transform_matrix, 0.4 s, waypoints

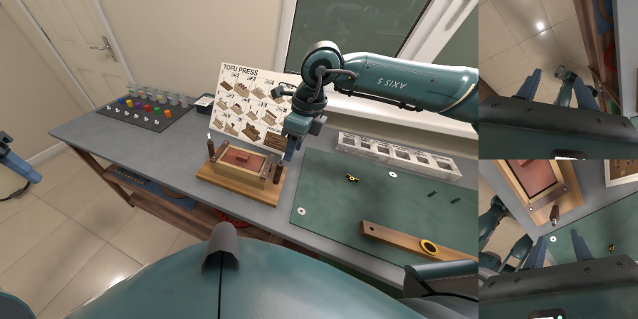R 413 -176 182, -1 0 -100, 74 -67 0, 44. L 328 429 218, -1 -1 -100, 42 -91 0, 60. Base. Camera 110 -6 478, 69 -6 -72, -8 -100 0
right matrix: 0.675 0.738 -0.008 0.413 0.738 -0.675 -0.005 -0.176 -0.009 -0.003 -1.000 0.182; gripper: 0.044
left matrix: 0.906 0.424 -0.006 0.328 0.424 -0.906 -0.007 0.429 -0.008 0.004 -1.000 0.218; gripper: 0.060
base: 0.000 0.000 0.000

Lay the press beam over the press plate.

right matrix: 0.592 0.806 -0.003 0.353 0.806 -0.592 -0.001 -0.310 -0.003 -0.001 -1.000 0.141; gripper: 0.052
left matrix: 0.906 0.424 -0.005 0.328 0.424 -0.906 -0.007 0.429 -0.008 0.004 -1.000 0.218
